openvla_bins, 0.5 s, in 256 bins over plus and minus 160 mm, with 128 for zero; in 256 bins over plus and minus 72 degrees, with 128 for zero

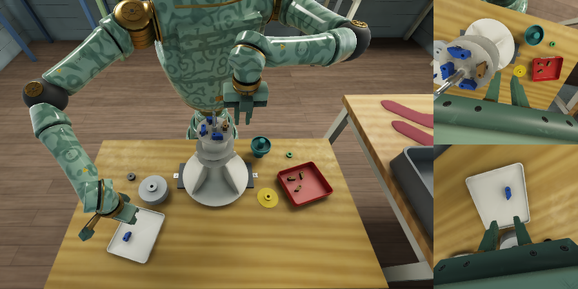R -291 243 669, -1 57 82, -96 -23 16, 31. L 76 -73 608, 3 58 81, 100 -2 -2, 20. Base. Camera 794, -1 -59 -81

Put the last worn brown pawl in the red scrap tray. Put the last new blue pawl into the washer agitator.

111 154 140 128 129 130 72 97 122 122 128 128 128 47 128 128 128
